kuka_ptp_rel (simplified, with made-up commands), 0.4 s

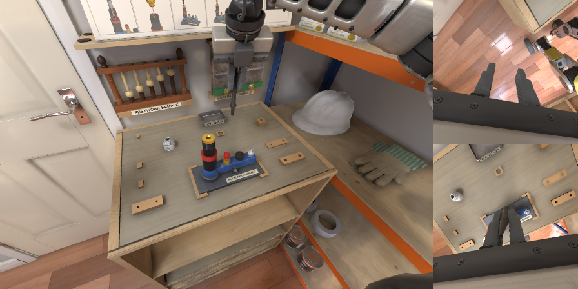R joints 104 36 -84 94 -92 97 65, 508 -156 285, 28 -4 -96, -13 -99 0, 11. L joints 125 79 -105 128 107 -101 4, 311 309 239, 0 0 -100, -71 -70 0, 35. Torso joints 474. Base. Head -13 44. Camera 120 -19 471, 70 -16 -69, -23 -97 0

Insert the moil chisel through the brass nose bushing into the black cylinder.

R: PTP_REL {A1 1.73, A2 -6.77, A3 1.78, A4 7.81, A5 3.33, A6 2.59, A7 14.91}
R: GRIP(0.0)
L: PTP_REL {A1 0.01, A2 -0.07, A3 0.00, A4 0.01, A5 0.03, A6 0.01, A7 0.07}
